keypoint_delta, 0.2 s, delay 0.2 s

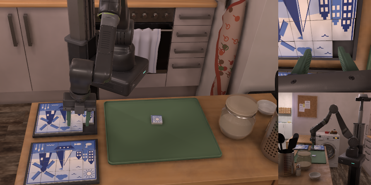R -179 786 844, -11 99 -1, 98 11 16, 54. Base. Camera 825, 3 60 80, 100 -6 0

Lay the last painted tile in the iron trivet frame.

R551489511521503465488499536 B500500500
